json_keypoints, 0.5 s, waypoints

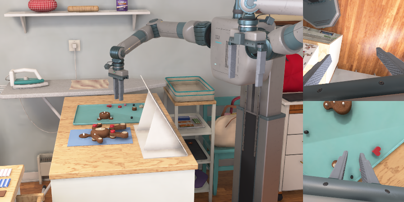R 428 -558 78, 1 0 -100, 21 -98 0, 33. L 406 455 399, 0 0 -100, 0 100 0, 128. Base. Camera 1360 1517 736, -46 -84 -29, -87 48 -1
{"right": {"points": [427.0, -557.9, 198.0, 422.4, -531.7, 78.0, 433.4, -583.4, 78.0]}, "left": {"points": [406.4, 454.8, 518.5, 406.2, 528.6, 398.4, 406.2, 380.6, 398.6]}, "base": [0.0, 0.0, 0.000]}

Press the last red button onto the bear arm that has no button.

{"right": {"points": [403.6, -601.5, 176.0, 395.9, -576.1, 56.0, 411.5, -626.5, 56.0]}, "left": {"points": [407.0, 455.7, 518.3, 406.8, 529.6, 398.2, 406.8, 381.6, 398.3]}, "base": [0.0, 0.1, 0.000]}
